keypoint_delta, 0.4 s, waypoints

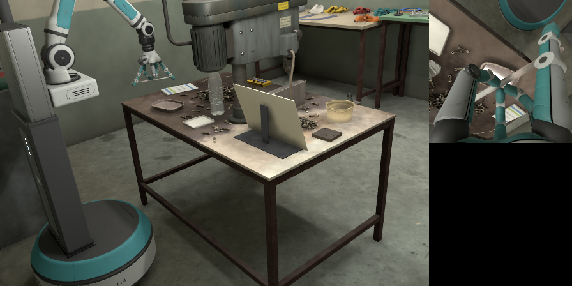R -359 534 1951, 0 100 0, -31 0 95, 12, tips 0 -13 132, 101 -33 139, 8 12 133, -8 12 133, -97 -32 142. Base. Camera 728, -4 42 91, 100 9 0

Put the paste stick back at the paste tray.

R584613578496500510504500488t500503498i502499499m499497497r501498499l496499497 B500500500
